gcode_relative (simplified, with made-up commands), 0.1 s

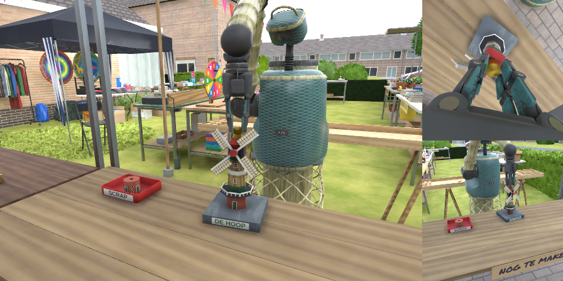R 731 -56 287, 1 1 -100, -33 94 1, 25. Camera 1470 169 437, -89 -37 -25, -38 92 -2

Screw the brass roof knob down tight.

G91 G1 X0.0 Y0.0 Z0.0 A0.0 B0.0 C0.0 S34.9
